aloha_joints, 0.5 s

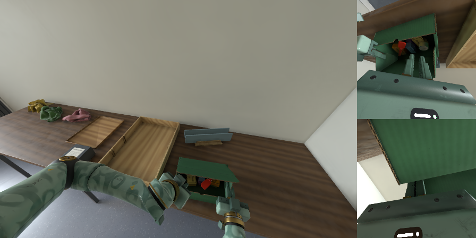R joints 20 36 -78 101 -43 -90 140, 427 -178 106, 100 -8 -5, 8 100 4, 2. L joints 58 31 -95 129 40 -95 95, 375 28 159, 57 -30 -76, 55 83 8, 14. Torso joints 380. Base. Head 8 37. Camera 138 13 672, 79 12 -60, 15 -99 0
[1.016, 0.544, -1.658, 2.247, 0.701, -1.650, 1.663, 0.13, 0.341, 0.636, -1.357, 1.765, -0.747, -1.570, 2.435, 0.02, 0.380, 0.000, 0.000, 0.000, 0.148, 0.639]

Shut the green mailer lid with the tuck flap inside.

[1.298, 0.400, -1.580, 2.268, 1.330, -1.744, 1.572, 0.13, 0.339, 0.632, -1.354, 1.760, -0.744, -1.575, 2.432, 0.00, 0.380, 0.000, 0.000, 0.000, 0.148, 0.639]
